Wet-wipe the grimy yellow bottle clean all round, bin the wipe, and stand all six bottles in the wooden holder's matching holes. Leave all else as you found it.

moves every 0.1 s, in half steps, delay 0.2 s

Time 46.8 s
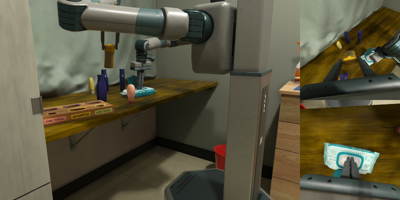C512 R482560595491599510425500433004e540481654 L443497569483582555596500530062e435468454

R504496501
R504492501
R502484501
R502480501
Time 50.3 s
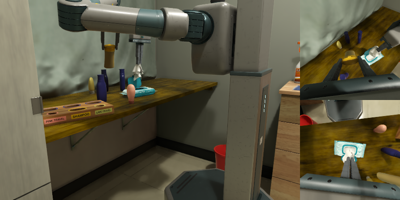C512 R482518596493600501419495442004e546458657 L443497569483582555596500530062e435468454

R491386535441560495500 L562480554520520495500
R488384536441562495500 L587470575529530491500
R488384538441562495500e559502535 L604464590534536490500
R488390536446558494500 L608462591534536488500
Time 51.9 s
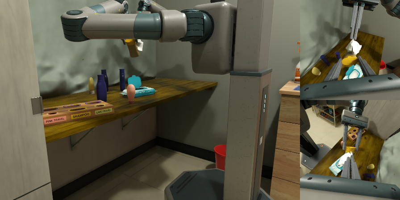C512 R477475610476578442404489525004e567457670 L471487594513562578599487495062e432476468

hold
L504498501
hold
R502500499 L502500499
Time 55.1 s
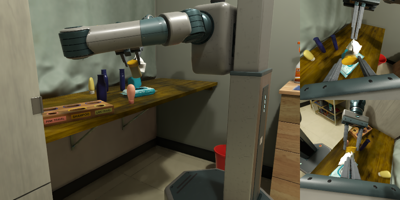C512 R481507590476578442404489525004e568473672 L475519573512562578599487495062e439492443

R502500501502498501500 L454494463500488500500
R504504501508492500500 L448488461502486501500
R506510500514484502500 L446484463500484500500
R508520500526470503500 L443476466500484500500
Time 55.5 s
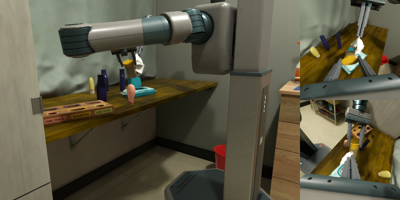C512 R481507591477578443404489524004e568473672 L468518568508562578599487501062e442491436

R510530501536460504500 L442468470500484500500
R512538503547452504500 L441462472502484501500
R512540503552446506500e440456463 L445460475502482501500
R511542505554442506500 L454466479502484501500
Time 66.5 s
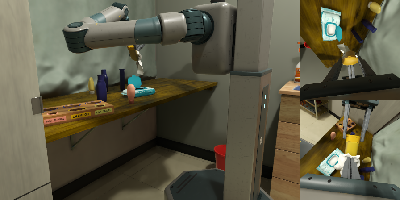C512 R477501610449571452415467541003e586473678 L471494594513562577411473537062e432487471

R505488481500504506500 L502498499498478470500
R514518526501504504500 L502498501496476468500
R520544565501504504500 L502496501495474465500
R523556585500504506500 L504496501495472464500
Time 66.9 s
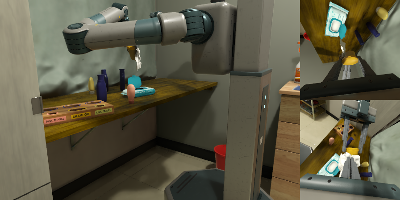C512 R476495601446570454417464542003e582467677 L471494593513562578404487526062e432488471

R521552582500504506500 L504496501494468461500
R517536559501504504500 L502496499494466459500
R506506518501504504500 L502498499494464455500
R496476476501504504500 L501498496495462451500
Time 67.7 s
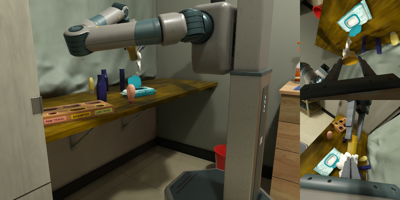C512 R478500611440567456421459546003e593474680 L471494594513562578407535488062e433490472

R496484484500504506500 L502498499491452440500
R501516527500504506500 L502498501491452440500
R507546566 L504498501491452440500
R508560585501504504500 L504496501491452440500
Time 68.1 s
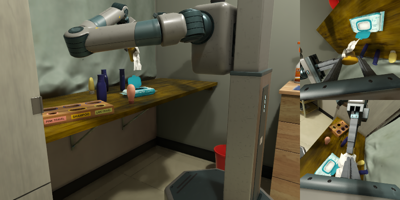C512 R477493603437566459424456547003e587467678 L471494594513562578430561463062e433490472

R507558581501504504500 L504496499491454442500
R503542557500504506500 L502496499491454442500
R496512514500504506500 L502498499490456444500e501506504
R490484468501504504500 L502498499492458444500
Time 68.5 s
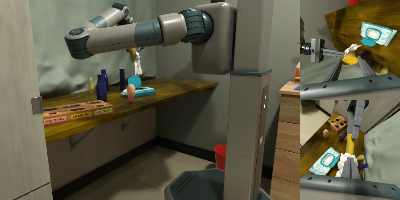C512 R477502615434564460426454549003e595474680 L471494594512562578465576445062e433492473

R486454430501504504500 L502498499493460448500
R485440411501504504500 L501498496495462451500
R485440415500504506500e442458486 L501496496494464455500
R489458439500504506500 L502496499493466457500
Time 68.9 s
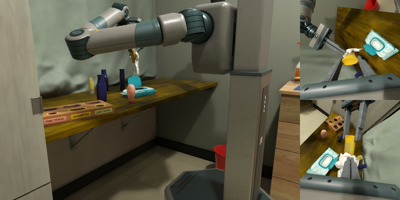C512 R476500611432562462428452550003e594474680 L471494594512562578504578437062e433493474

R497492479500504506500 L502496501494470459500
R504526522501504504500 L504498501495472464500
R509556558501504504500 L504498501497474466500
R513570576500504506500 L504496501496476470500
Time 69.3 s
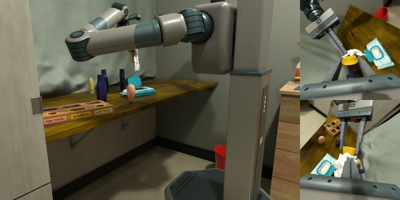C512 R474494602429560464431449552003e587469678 L471494594513562578534571438062e433494475

R514568570500504506500 L504496499497478472500
R514550547500504506500 L504496499497480472500
R509518506503504505500 L502496499499482475500
R503486466503504505500 L501496498499482475500
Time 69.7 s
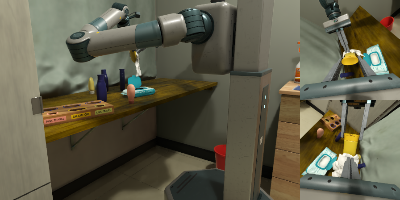C512 R476505614426558465434447553003e596477680 L471494594512562578554562442062e433495475

R499454427503504505500e450478493 L501496498498482477500
R497438410501504504500e433466488 L502498499499482475500
R498438415500504506500e435464487 L504498499497482474500
R499452434501504504500e447476490 L504498499498484477500e501502502
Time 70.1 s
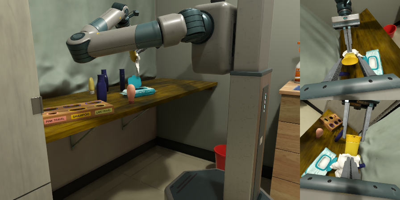C512 R476503609424556468436445554003e596478680 L471494594512562578567552448062e433496475

R501470459e465488493
R501484480499502502500e484496498 L504496501500494492500
hold
hold
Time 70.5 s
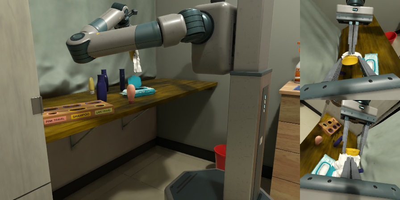C512 R476495599422555470439443555003e587473679 L471494594513562578577543453062e433496476

R501500498
L502496499
hold
hold
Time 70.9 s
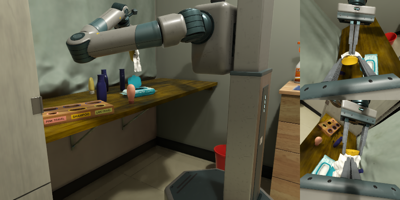C512 R476495598422554470439443555003e587473679 L471494594513562578578542454062e433496476

hold
hold
hold
hold
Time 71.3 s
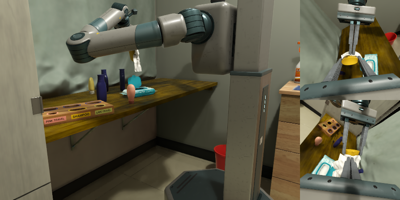C512 R476495598422554470439443555003e587473679 L471494594513562577578542454062e433496475

hold
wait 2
R502500501 L501498496502502501500
R509496505 L496502484501508502500
R521492514 L488510466500516506500
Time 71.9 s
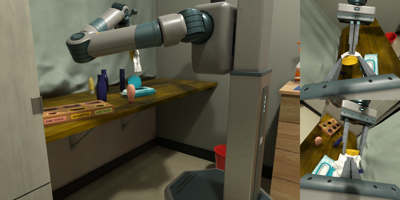C512 R476495598422554470439443555003e587473679 L471494594513562577578542454062e433496475

R543484534502502499500 L472522435497532512500
R563480558502506499500 L458532404495546519500
R582478586505510497500 L446540376491560527500
R595480608505516495500e646486510 L439544355489570532500
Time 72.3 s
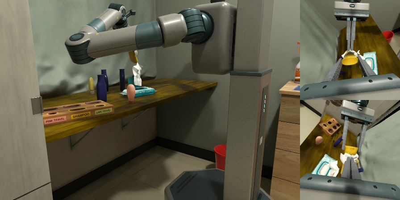C512 R479495600422555470439443555003e591473679 L469496589517563576572544447062e434497470

R605484626508520492500e657480501 L436546344488576536500
R614486632509520490500e662482490 L434546335488578538500
R622492632510518486500 L432542330487576540500
R627496627512516485500 L432540329485574541500
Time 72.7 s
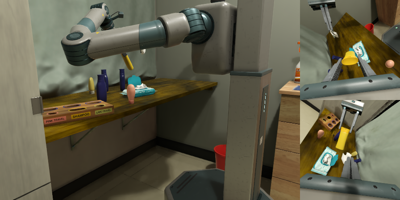C512 R493491617421557478442443558003e613470681 L460503568531571563541550424062e437497452

R636502619513514481500 L430536328482570543500
R642508611514510477500 L431534326482568543500
R651514603514506473500 L429530324480566542500e527466429
R655522595514502471500 L429528324478562542500e531450423
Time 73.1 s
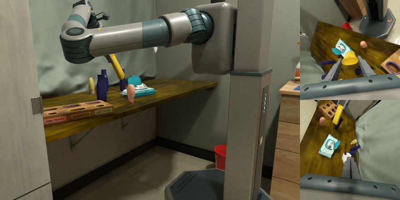C512 R512491638424564489444443560003e639470678 L449510541536583543495548412062e441494439

R659530586513498466500e607510450 L430524322476560541500e539452417
R664540577512496464500 L430522322476558541500
R666548567511492459500 L431520324477556539500
R668556560508490455500 L432520329476552537500
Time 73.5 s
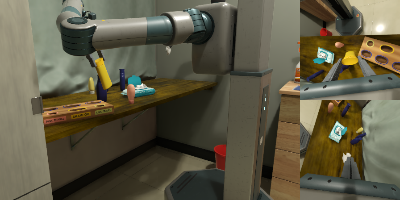C512 R537494654434575496437448557003e660472670 L438515513527594522455532417062e446488426

R671564550507486452500 L440520351477544533500
R671572542503484451500 L452524377480536528500
R672580532501482449500e554514461 L468526417487526519500
R672586523498480448500e545512464 L482526450491516510500
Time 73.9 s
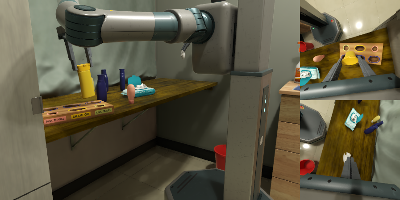C512 R563502665453588497424461551003e674474662 L427518486511599505428511432062e455482412

R670588515494476447500e538510467 L492520477
R668592508490474445500e537508469 L496514491
R666596499488472445500e531504471 L499508498499500502500
R664598490485472446500e528500472
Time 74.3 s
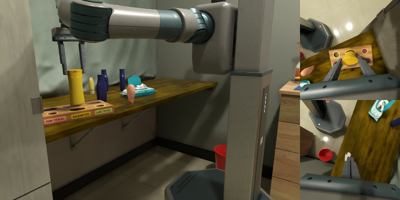C512 R590516669479597493411483542003e683476654 L423523475503600498420501440062e460480406

R653604485484474450500e528496472
R637614483487480457500e526494474
R614628485489490470500e524492473
R592642488493500481500e523496475
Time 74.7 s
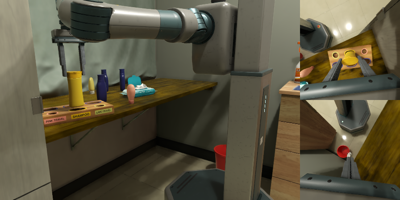C512 R616532669508598485405513528003e689476649 L423524475502600497420500440062e461480406

R575654489496508491500e518496480
R565660489499512496500e514498485
R559664489501514498500e502502499
R557664488502516499500e494504509
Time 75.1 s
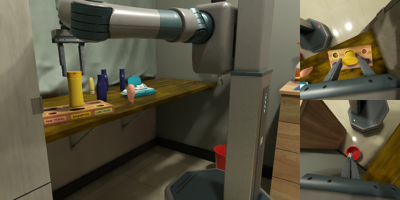C512 R632554667522595479407527525003e693475645 L423524475502600497420500440062e461480406

R553664489502516501500e484506521
R550664493502516501500e470510535
R545666495502512501500e452518547
R537668500502510501500
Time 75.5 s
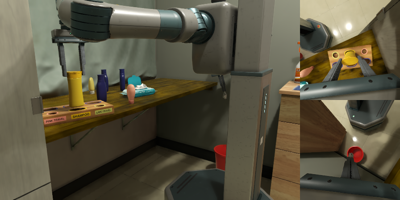C512 R641581665522595477410528532003e692476646 L423524475502600497420500440062e461480406

R532670503502508501500
R525670507502508501500
R523672508502506501500e375566587
R520672510504506501500e363584579
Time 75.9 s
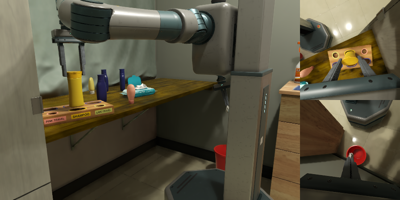C512 R648609665520595476412529538003e682480655 L423524475502600497420500440062e461480406

R522670512504506501500
R522670512504506501500
R520670512504506501500
R518668511
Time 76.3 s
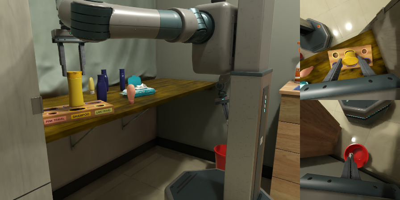C512 R651637666519595475414529542003e661493668 L423524475502600497420500440062e461480406

R516660509502504501500
R514648508502506501500
R514620504
R512588501
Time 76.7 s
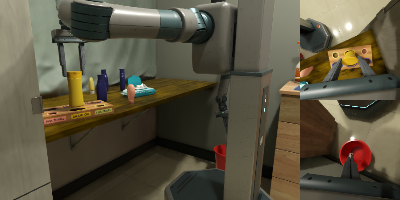C512 R654664669518595475415528544003e646518667 L423524475502600497420500440062e461480405

R508550500
hold
hold
R499502502
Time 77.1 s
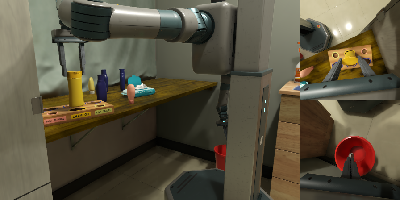C512 R656681669518595474416528546003e642537658 L423524475502600497420500440062e461480405

hold
hold
hold
hold
hold
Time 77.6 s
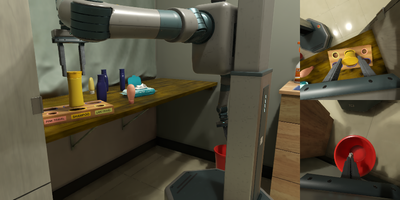C512 R656682669518595475416528546003e642538657 L423524475502600497420500440062e461480406

R498500499
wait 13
R500498500500502500540 L502500501
R500498500500502500540 L502504501498500499500
R500498500500500500540 L503510503
R500500500500500500525 L503516503
L503522503498500499500
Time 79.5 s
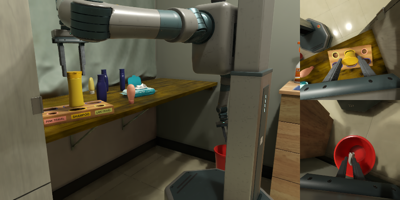C512 R656682669518595475416528547035e641538657 L423524475502600497420500440062e461480406

L503528503
L502530501
L502530501
L501528498
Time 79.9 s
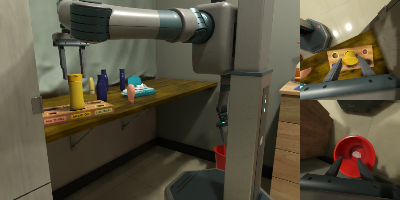C512 R656682669518595475416528547060e641539657 L423528476503600496420500440062e460481406

R502498499 L501526498
L501520498
L502514499
hold
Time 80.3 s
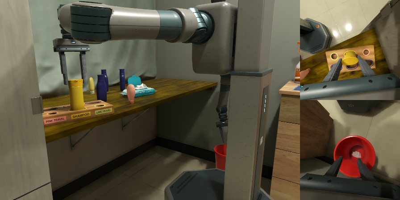C512 R656682669518595475416528547060e641539657 L423533476503600496420500440062e461481406

hold
hold
hold
R498482499 L500498500500500500520
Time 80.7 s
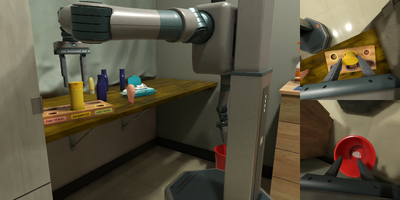C512 R656682669518595475416528547060e642538657 L423535476503600496420500440062e461481405

R496460499500498500500
R492424500 L500494500
R489392493500496500500 L502486501499502502500
R486360490500496500500e556350554 L503474505499506502500
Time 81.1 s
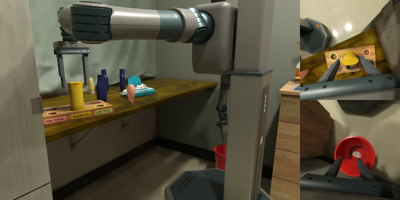C512 R656679669518595475416528546060e642536659 L423535476503600496420500440082e461481405

R485340486499494502500e577340537 L507462514501516502487
R483330487499494502500e598344514 L509454536501536504500
R480326488499494502500e605352493 L514452557502556507500
R480326490498494499500 L519460584502580509500e449522565
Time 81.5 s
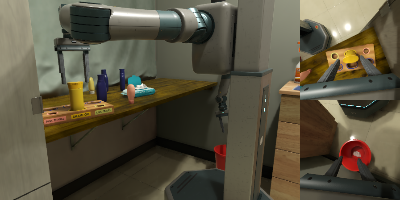C512 R653657668519595476415528544060e650513668 L423531477502600496417499445082e460481406

R482324491498494499500 L523466599499596510500e445520574
R484324491498494499500 L526474611499606512500e443504582
R484324491498494499500e600406436 L527480615496610514500e445490582
R481324493500492500500 L527486615494612515500e448476587
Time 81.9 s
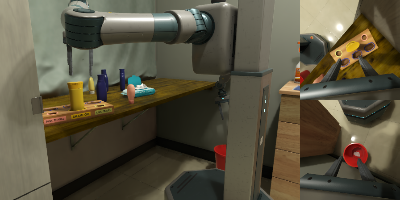C512 R650629666519595477413527541060e667490665 L426524491495600497401494486069e453484414

R477324494498492499500 L527490617492612514500e450470586
R469326498498490499500 L527494617488612515500e451460590
R465328501499488498500 L527496617485610517500e453464597
R457328505499484498500 L529496617483610516500
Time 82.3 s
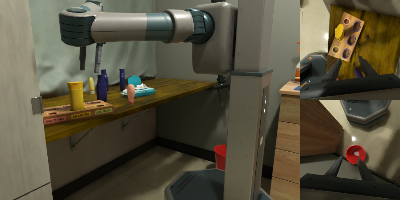C512 R646601665520595478411527538060e683476654 L430522510485599499412487547069e445482428

R455328506499484498500 L529496617481610518500
R450330507498484499500e510486486 L527498615479608517500e468454610
R448330507498484499500 L525500608479602517500e476446605
R445336506498484499500 L521502593481588516500e483452587
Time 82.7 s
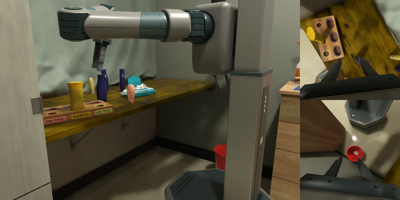C512 R639574666522595480409527531060e691470646 L434522529476597501458489590069e437477445

R438346500498486499460 L516506573484570512500e489478574
R421374487499492502460 L508510548489546510500
R400404471499500504468 L501512527495526505500
R376444452500510506500 L499510512
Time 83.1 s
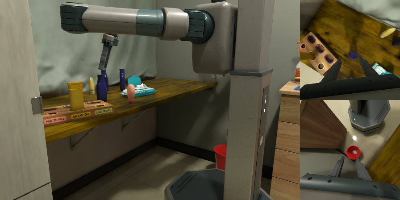C512 R629548667523596481407527523031e691470646 L437523544469595503505498600069e433470460

R357474437500516508500
R345496429500522508500 L501504498
R340506424501524511500
R338510423501526511500
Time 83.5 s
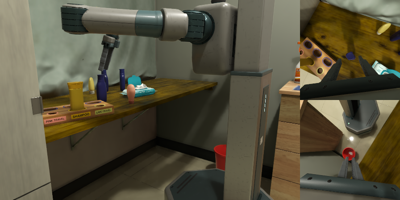C512 R610540660519596482407524528014e682473655 L437524547468595504512500599069e433471464

R337510421501526511500e367534580
R337510421501526511500e354532575
R334510422501524513500
R334510422503524513500
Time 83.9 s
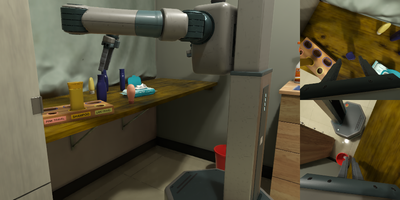C512 R584542648511597481411519542014e663479668 L437525547468595504512500599069e433471464

R334510422503526513500 L501498498
R336510423503526513500
R336510423501526513500
R336510423501526513500e323528510
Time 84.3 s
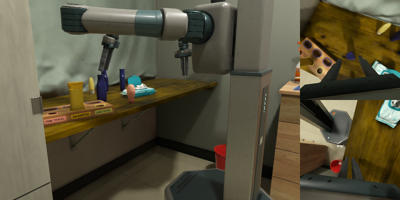C512 R557544636503598482417512554014e637484678 L437525547468595504512500599069e433471464

R336510423503526511500
R336510425503526511500
R338510425503524511500
R343510429503524513500
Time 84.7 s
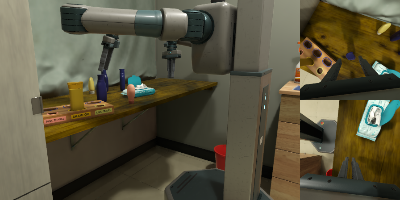C512 R531545623495598483425507565014e609489681 L437525547468595504512500599069e433471464

R352510433503522513500
R376508444501520511500
R404506456502516509500
R439504471e444502479
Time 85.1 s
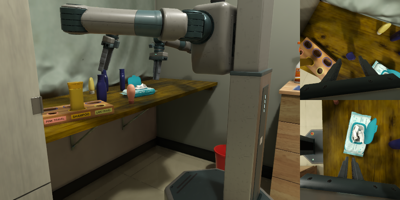C512 R506547612487598486433502575014e582493676 L437525547468595504512500599069e433471464

R469502485e468496487
Re487498494
hold
hold
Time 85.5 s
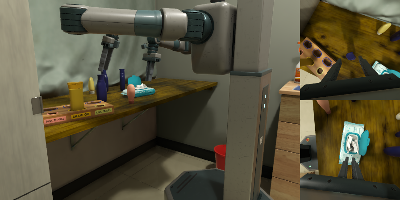C512 R496548607484598487438500578014e570494672 L437525547468595504512499599069e433471464

hold
R500506500 L499506502500496500500
R497518497 L497514503500492500500
R493532496 L493532504499488502500
R490542491 L488544507499486502500
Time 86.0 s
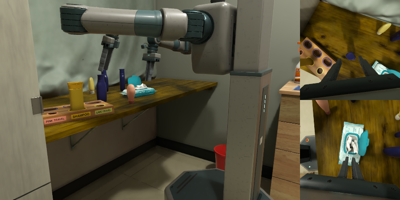C512 R496548607484598487438500578014e570494671 L437525547468595504512499599069e433471464

R483540485 L484552506
R477530479 L484552504500494500500
R467516475 L487544501
R464508472 L490532499500498500460
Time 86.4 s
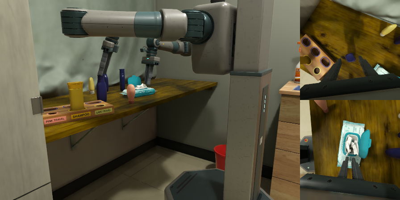C512 R494554606484598487438500578014e568498670 L435531548467595502505500600069e432474466

R467506470 L496518499500500500460
R471508476 L498508499499500502475
R479512480
R482514483
